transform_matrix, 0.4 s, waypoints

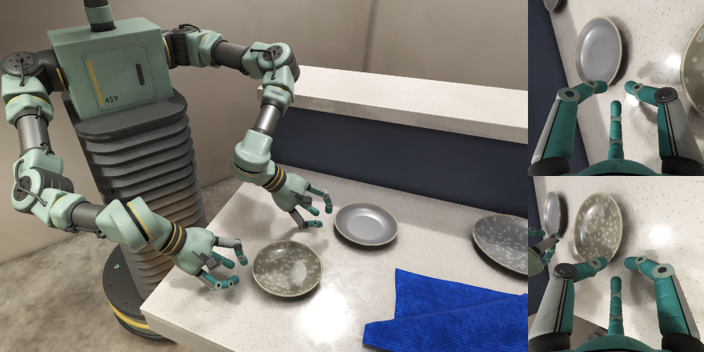R 666 30 59, 19 65 -74, -20 -71 -68, 30, tips 0 -23 146, 20 11 147, -20 11 147. L 636 287 58, 33 61 -72, 58 -73 -35, 30, tips 0 23 147, 20 -11 147, -20 -11 147. Camera 1131 -165 653, -70 42 -58, 53 85 -3
right matrix: 0.960 -0.204 0.189 0.666 -0.278 -0.707 0.650 0.030 0.001 -0.677 -0.736 0.059; gripper: 0.030; thumb: 0.000 -0.023 0.146; index: 0.020 0.011 0.147; middle: -0.020 0.011 0.147
left matrix: 0.744 0.580 0.332 0.636 0.301 -0.734 0.609 0.287 0.597 -0.353 -0.721 0.058; gripper: 0.030; thumb: 0.000 0.023 0.147; index: 0.020 -0.011 0.147; middle: -0.020 -0.011 0.147

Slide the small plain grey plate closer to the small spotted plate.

right matrix: 0.960 -0.203 0.191 0.665 -0.279 -0.707 0.649 0.032 0.003 -0.677 -0.736 0.058; thumb: 0.000 -0.023 0.147
left matrix: 0.744 0.578 0.336 0.655 0.298 -0.737 0.606 0.320 0.598 -0.351 -0.721 0.022; gripper: 0.029; index: 0.020 -0.012 0.146; middle: -0.020 -0.012 0.146
